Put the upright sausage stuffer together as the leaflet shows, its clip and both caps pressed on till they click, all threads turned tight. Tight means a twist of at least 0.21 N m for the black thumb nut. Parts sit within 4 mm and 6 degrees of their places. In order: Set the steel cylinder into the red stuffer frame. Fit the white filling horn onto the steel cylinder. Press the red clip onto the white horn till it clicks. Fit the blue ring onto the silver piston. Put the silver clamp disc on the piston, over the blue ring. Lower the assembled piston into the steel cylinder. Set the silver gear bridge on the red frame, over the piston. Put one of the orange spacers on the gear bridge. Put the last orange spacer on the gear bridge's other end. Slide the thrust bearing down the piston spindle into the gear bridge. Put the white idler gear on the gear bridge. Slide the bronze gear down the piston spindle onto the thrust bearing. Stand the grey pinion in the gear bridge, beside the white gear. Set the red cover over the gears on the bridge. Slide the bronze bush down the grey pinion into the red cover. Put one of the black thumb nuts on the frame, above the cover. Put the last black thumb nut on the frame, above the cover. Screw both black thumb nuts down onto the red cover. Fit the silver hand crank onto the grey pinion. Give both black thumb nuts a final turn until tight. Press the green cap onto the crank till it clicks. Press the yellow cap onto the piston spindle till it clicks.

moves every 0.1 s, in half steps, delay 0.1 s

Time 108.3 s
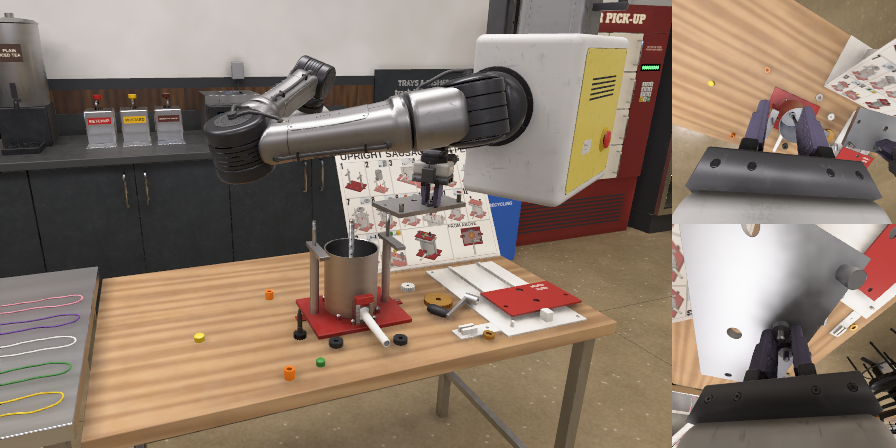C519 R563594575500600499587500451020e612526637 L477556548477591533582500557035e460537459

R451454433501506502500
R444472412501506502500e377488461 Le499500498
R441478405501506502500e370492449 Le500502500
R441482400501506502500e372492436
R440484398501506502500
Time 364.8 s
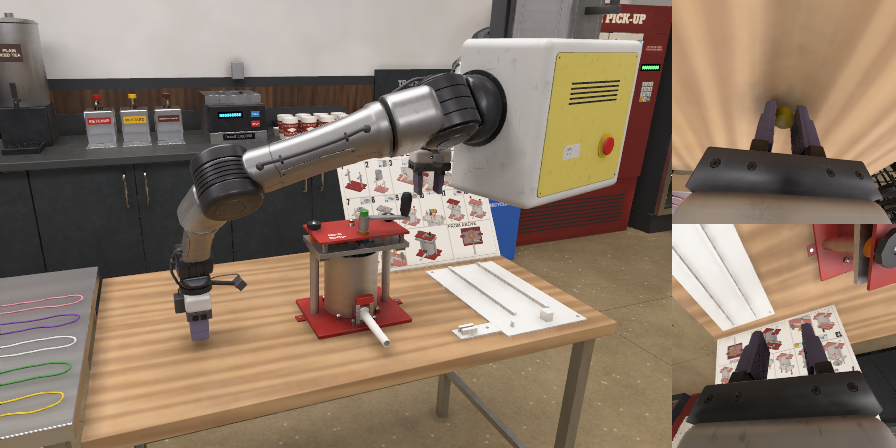C519 R559586567500600500402500481042e606499620 L424649503500600500533500405022e455549450

L533418517500518500500e496452465
L550412526499528498500e496452470
L559408530499534498500e499458470
L567408530499536498500e501466474
L570408528500536500500e501468478
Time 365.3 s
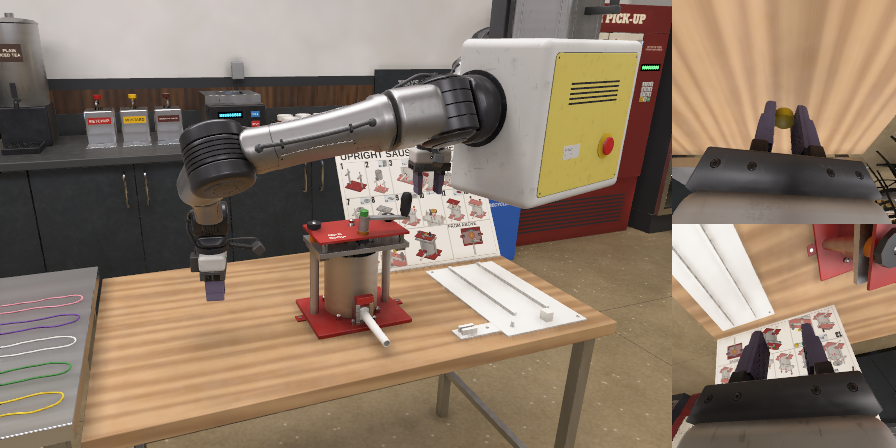C519 R559587567500600500402500481042e606499620 L435629508500600500512500401022e454540443

L571410530500536500500
L573410529499536498500
L572410527499536498500
L572410527499538498500
L573410529499536498500
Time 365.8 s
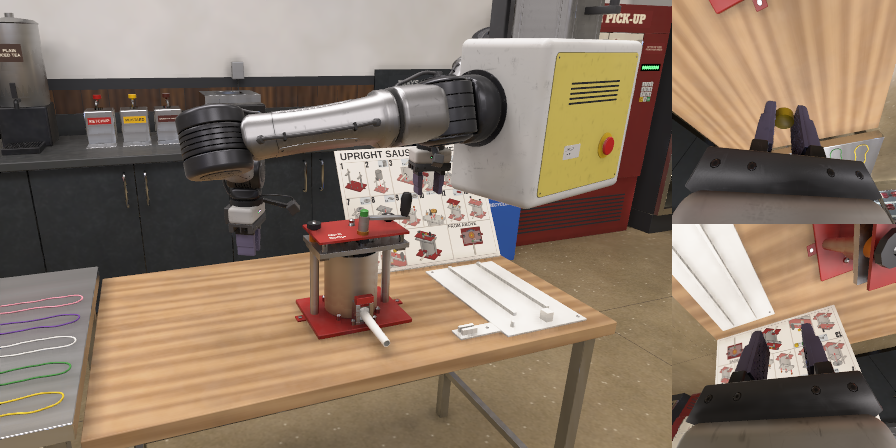C519 R559587567500600500402500481042e606499620 L454605516499600501479500402022e455532438

L576412530499538498500
L579422532500540500500
L586434535499542498500e486484548
L598456540499542498500
L606476542499542498500
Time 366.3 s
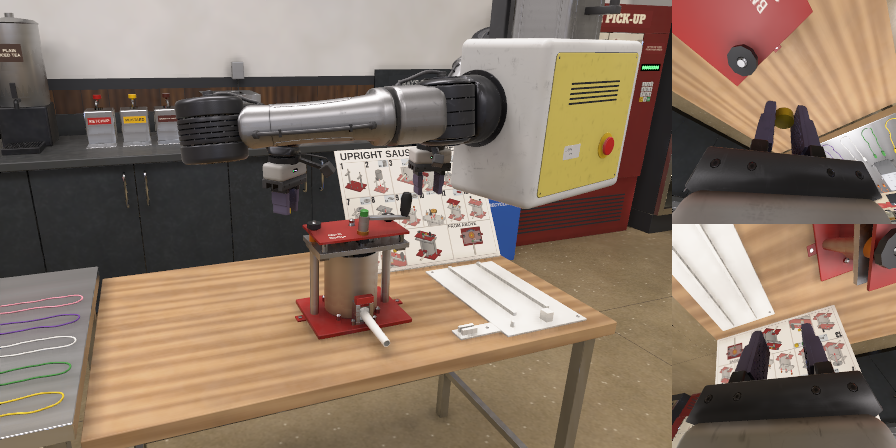C519 R559587567500600500402500481042e606499620 L477583525500600500443500418022e452528448

L610494544500540500500
L609502543500538500500
L602514540500538500500e499514609
L590526535499536498500e507518603
L566528526501530497500e510520576
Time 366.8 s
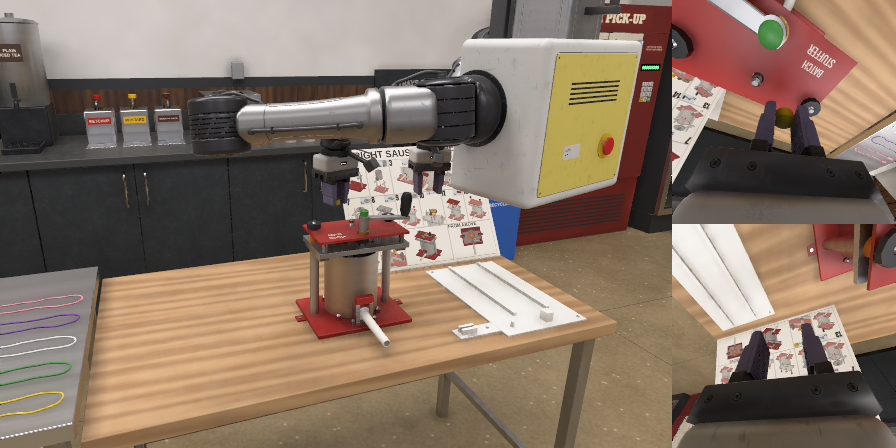C519 R559586567500600500402500481042e606499620 L504585536499600500418499443022e450532475

L540522516501520497500e508516544
L517512506
L505504501500502500500
hold
hold
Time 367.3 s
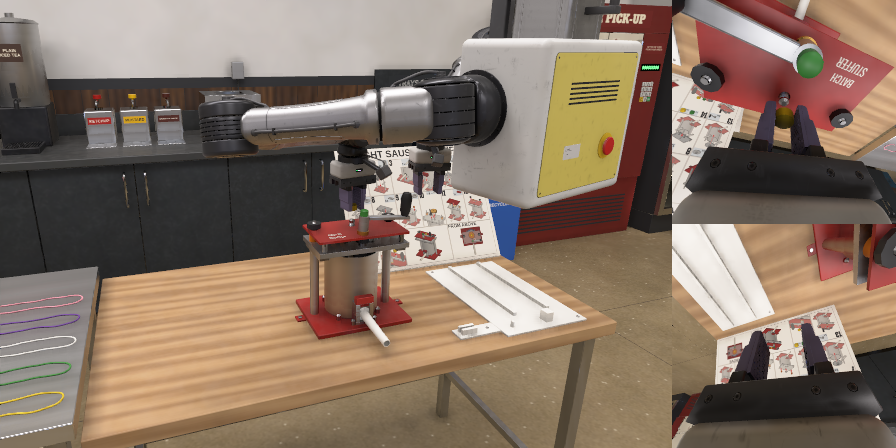C519 R559586567500600500402500481042e606499620 L510588538500600500413500450022e451534481

L499506498
L499514498501500502500
L500522500
L501526502503500501500
L500524500
L499520498
